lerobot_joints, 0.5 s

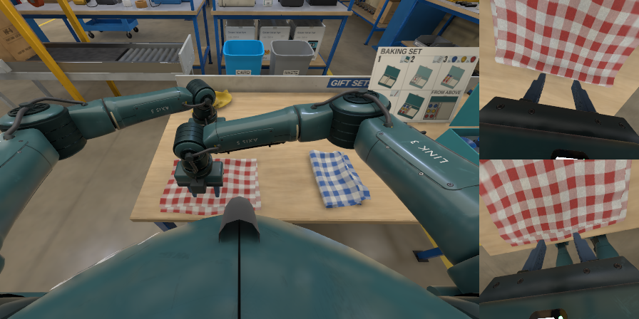R joints 80 -2 -100 91 -100 80 -85, 350 97 83, 0 1 -100, 0 -100 -1, 54. L joints 77 23 -89 78 -100 83 56, 517 95 83, -1 -2 -100, -1 100 -2, 52. Torso joints 423. Base. Head 0 52. Camera 105 0 545, 62 0 -78, 0 -100 0
{"right_j1.pos": 80.4, "right_j2.pos": -1.6, "right_j3.pos": -100.1, "right_j4.pos": 91.4, "right_j5.pos": -100.0, "right_j6.pos": 80.2, "right_j7.pos": -85.2, "right_grip.pos": 49, "left_j1.pos": 76.6, "left_j2.pos": 23.3, "left_j3.pos": -89.2, "left_j4.pos": 78.3, "left_j5.pos": -100.2, "left_j6.pos": 82.5, "left_j7.pos": 56.2, "left_grip.pos": 47, "t1.pos": 423.2, "forward.pos": 0.0, "left.pos": 0.0, "turn_left.pos": 0.0, "pan.pos": -0.1, "tilt.pos": 51.5}

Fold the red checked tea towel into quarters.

{"right_j1.pos": 80.4, "right_j2.pos": -1.7, "right_j3.pos": -100.1, "right_j4.pos": 91.2, "right_j5.pos": -100.0, "right_j6.pos": 80.2, "right_j7.pos": -85.2, "right_grip.pos": 49, "left_j1.pos": 76.6, "left_j2.pos": 23.4, "left_j3.pos": -89.2, "left_j4.pos": 78.4, "left_j5.pos": -100.2, "left_j6.pos": 82.5, "left_j7.pos": 56.1, "left_grip.pos": 47, "t1.pos": 423.2, "forward.pos": 4.4, "left.pos": -78.2, "turn_left.pos": 0.2, "pan.pos": -0.2, "tilt.pos": 51.5}
